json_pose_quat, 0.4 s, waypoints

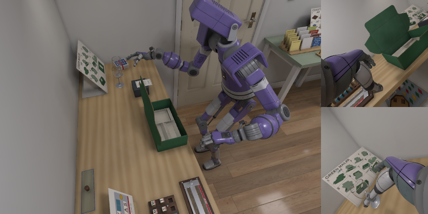R 576 -425 979, 89 25 -37, 27 -96 1, 96, tips 15 -11 123, 23 104 125, 6 104 125, -10 40 66. L 336 411 943, 39 -13 -91, -86 28 -42, 65, tips 15 -7 124, 21 -87 125, 4 -87 126, -13 -88 122. Base. Camera 721 907 1820, -18 -68 -71, -96 29 -2
{"right": {"position": [0.576, -0.425, 0.979], "rotation": [0.073, -0.820, -0.117, -0.556], "gripper": 0.096, "thumb": [0.015, -0.011, 0.123], "index": [0.023, 0.104, 0.125], "middle": [0.006, 0.104, 0.125], "ring": [-0.010, 0.040, 0.066]}, "left": {"position": [0.336, 0.411, 0.943], "rotation": [0.124, -0.574, 0.791, -0.173], "gripper": 0.065, "thumb": [0.015, -0.007, 0.124], "index": [0.021, -0.087, 0.125], "middle": [0.004, -0.087, 0.126], "ring": [-0.013, -0.088, 0.122]}, "base": [0.000, 0.000, 0.000]}

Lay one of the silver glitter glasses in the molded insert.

{"right": {"position": [0.599, -0.421, 0.949], "rotation": [0.072, -0.822, -0.107, -0.555], "thumb": [0.015, -0.011, 0.124]}, "left": {"position": [0.336, 0.411, 0.944], "thumb": [0.015, -0.007, 0.125], "ring": [-0.012, -0.088, 0.122]}}
